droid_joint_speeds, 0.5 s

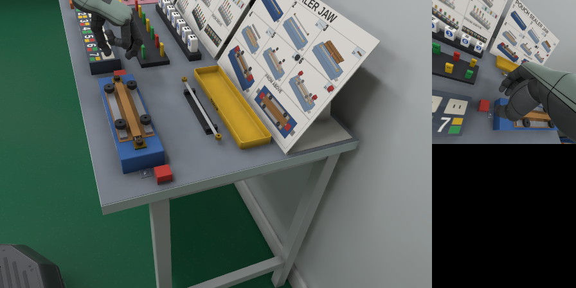R joints -23 10 89 -30 -77 54, 614 135 903, 1 -1 -100, 87 -49 1, 35, tips 20 28 148, 30 82 150, 8 82 150, -14 49 80. Torso joints 791. Base. Camera 375 -690 1361, 42 61 -68, 86 -51 7

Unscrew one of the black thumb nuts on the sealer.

[0.00, 0.24, -0.32, -0.22, -0.57, 0.97, 0.75, 0.000, 0.003, 0.000, 0.001, 0.000, 0.000, 0.001, 0.000, 0.000, 0.002, 0.000, 0.000, 0.000, 0.000, 0.000, 0.000]
